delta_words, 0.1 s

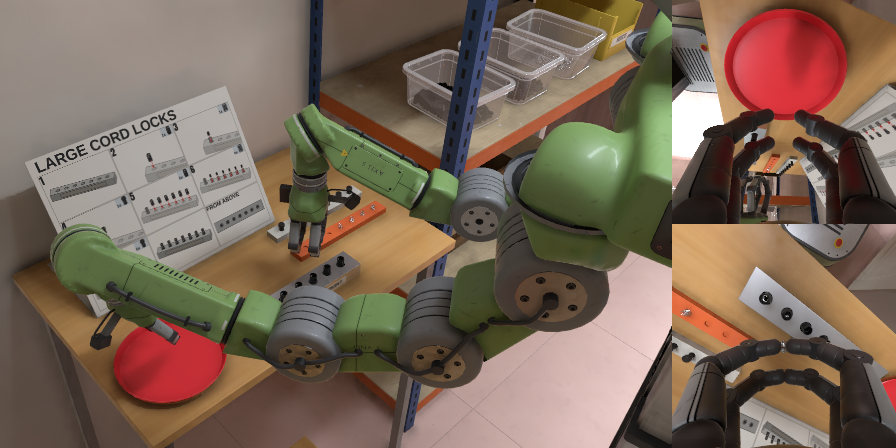R -14 857 967, 0 100 1, -15 1 -99, 4, tips 18 -10 130, 18 10 131, -18 6 130, -18 -6 130. L -238 839 754, 24 89 39, -85 0 52, 21, tips 18 19 146, 18 -19 146, -18 -18 146, -18 19 147. Base. Camera 943, 3 64 77, 100 -4 0

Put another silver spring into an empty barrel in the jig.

R left 5 down 6 near 28 tipaway 0 close 4t500502499i500496498m500498499r500502499 L right 0 open 1t500501500i500500500m500500500r500500500 B500500500
